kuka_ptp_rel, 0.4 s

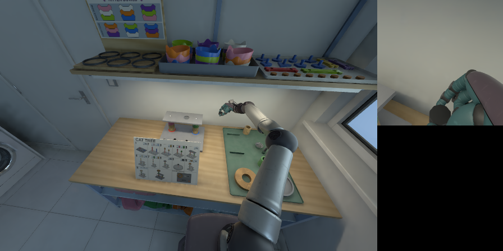R joints 27 73 45 42 3 38 -21, 826 0 256, 7 54 -84, 99 8 13, 13, tips 17 28 124, 15 67 124, 6 45 63, -10 43 56, -22 42 51. Torso joints 770. Base. Camera 26 160 861, 72 8 -69, 11 -99 0

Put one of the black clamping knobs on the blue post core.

PTP_REL {A1 0.10, A2 0.08, A3 0.07, A4 -0.12, A5 0.04, A6 0.14, A7 -0.11}
GRIP(0.0)
SET_base({forward 1.8, left 106.4, turn_left 0.00})
